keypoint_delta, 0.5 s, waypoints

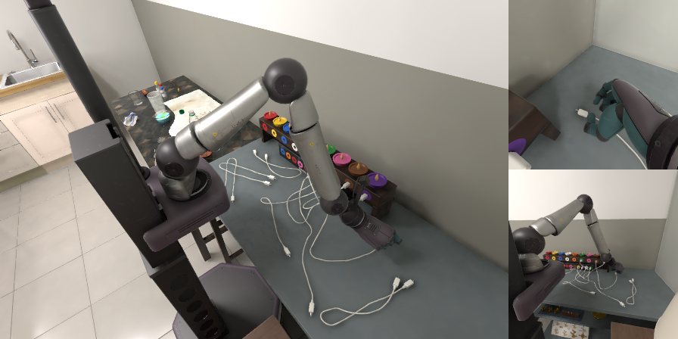R 305 751 502, 36 87 35, 68 1 -73, 10, tips 18 29 106, 18 65 108, 6 43 74, -10 40 66, -21 39 60. Base. Camera 801, -9 65 75, 99 13 0

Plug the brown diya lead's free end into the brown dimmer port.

R522547508484501509496500509i500500500m500500500r500500499l500500500 B500500500
